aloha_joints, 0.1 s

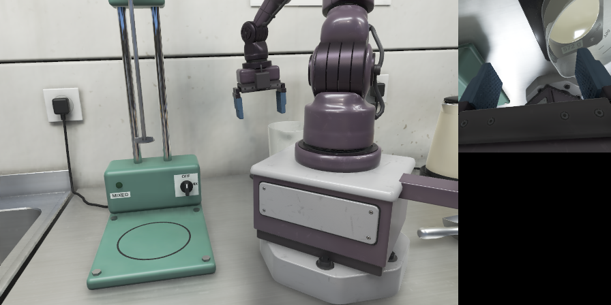R joints -12 23 48 122 -30 47 34, 206 256 207, 5 -5 -100, 70 -71 8, 94. Camera -520 -162 343, 78 56 -28, 57 -82 -3
[-0.205, 0.403, 0.840, 2.129, -0.516, 0.822, 0.595, 1.00]

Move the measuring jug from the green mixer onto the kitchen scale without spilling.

[-0.203, 0.350, 0.889, 2.092, -0.442, 0.897, 0.572, 1.00]
